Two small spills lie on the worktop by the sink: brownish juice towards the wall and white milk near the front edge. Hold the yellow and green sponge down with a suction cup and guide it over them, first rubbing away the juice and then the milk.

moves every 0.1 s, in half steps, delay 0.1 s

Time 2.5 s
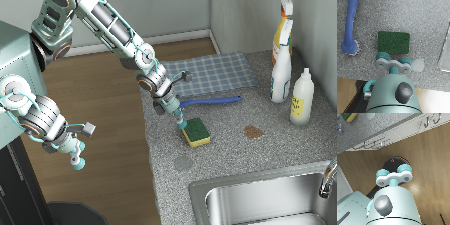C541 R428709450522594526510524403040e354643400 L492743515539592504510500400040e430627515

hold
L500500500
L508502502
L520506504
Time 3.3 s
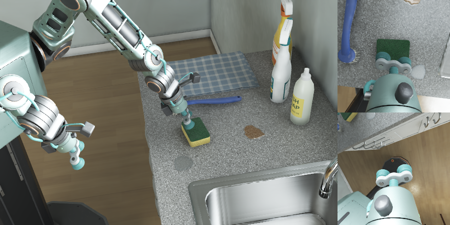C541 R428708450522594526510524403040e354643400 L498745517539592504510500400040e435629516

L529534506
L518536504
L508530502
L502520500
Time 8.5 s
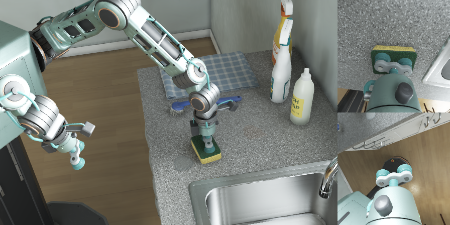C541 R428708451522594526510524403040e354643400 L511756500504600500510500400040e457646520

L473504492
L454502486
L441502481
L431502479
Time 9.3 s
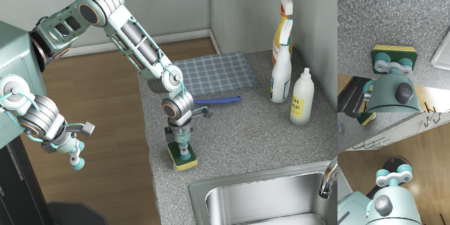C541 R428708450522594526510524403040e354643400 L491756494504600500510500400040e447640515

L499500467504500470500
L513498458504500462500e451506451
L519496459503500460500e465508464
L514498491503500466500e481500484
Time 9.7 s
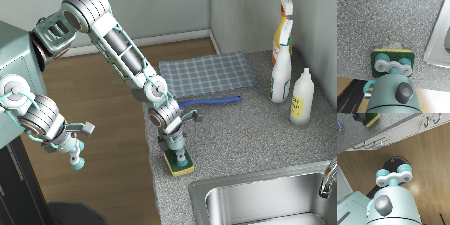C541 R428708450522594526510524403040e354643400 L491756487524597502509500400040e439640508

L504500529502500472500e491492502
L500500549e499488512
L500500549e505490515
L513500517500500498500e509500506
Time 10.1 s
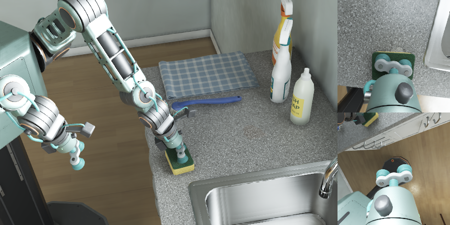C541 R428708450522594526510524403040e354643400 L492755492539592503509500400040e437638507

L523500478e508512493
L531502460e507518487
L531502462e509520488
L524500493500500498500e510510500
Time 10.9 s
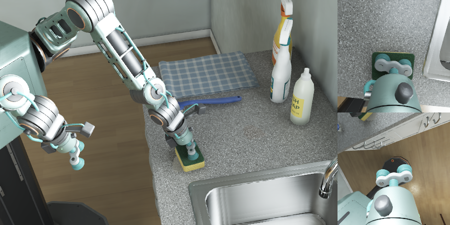C541 R428708450522594526510524403040e354643400 L500755496540592504509500400040e441640509

L518502578500500502500e522490531
L516502577e522492529
L515502575
L512502556
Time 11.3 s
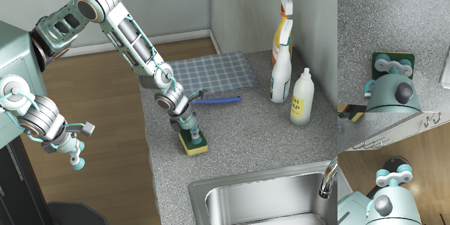C541 R428708450522594526510524403040e354643400 L504755512539592504509500400040e446638516

L508502537
L504502517
hold
hold
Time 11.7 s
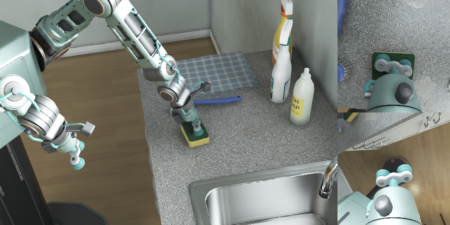C541 R428708450522594526510524403040e354643400 L505755519539592504510500400040e449637520

hold
L500484500
L498464500
L491438502
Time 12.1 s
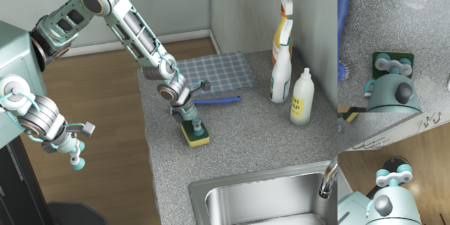C541 R428709450522594526510524403040e354643400 L505753519539592504510500400040e448636521

L483418504
L471408510
L464414513
L466432515
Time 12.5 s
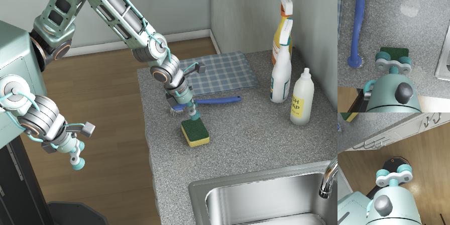C541 R428708450522594526510524403040e354643400 L501736520539592504509500400040e437625525

L473456513
L484480507
L494494501
L500500498
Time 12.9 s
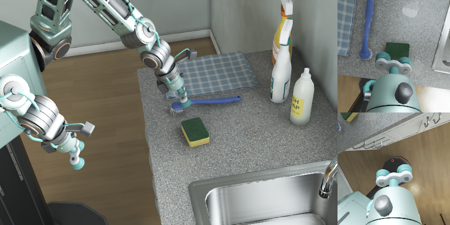C541 R428708451522594526510524403040e354643400 L496728522539592504509500400040e427617529

hold
L500500500
hold
hold
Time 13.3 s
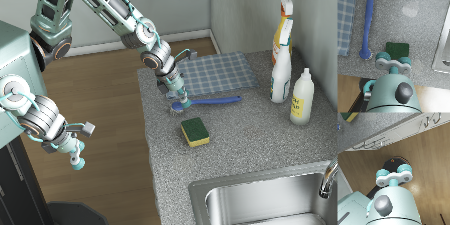C541 R428708450522594526510524403040e354643400 L496728522539592504509500400040e427617529

hold
hold
hold
hold
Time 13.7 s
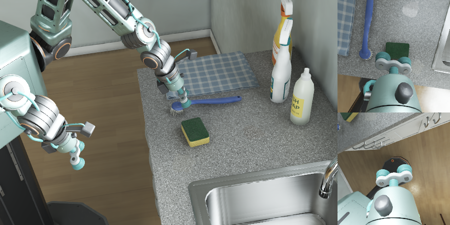C541 R428708450522594526510524403040e354643400 L496728522539592504509500400040e427617529

hold
hold
hold
hold
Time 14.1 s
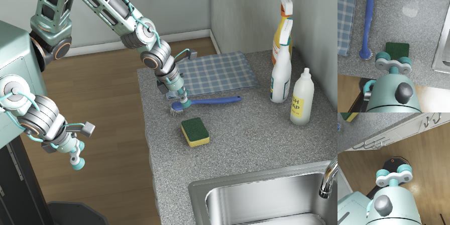C541 R428708450522594526510524403040e354643400 L496728522539592504509500400040e427617529

hold
hold
hold
hold
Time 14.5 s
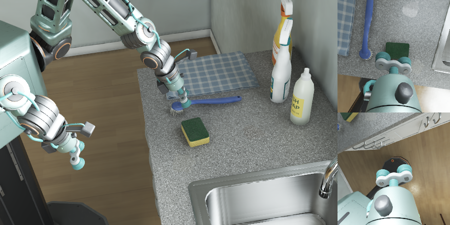C541 R428708450522594526510524403040e354643400 L496728522539592504509500400040e427617529

done
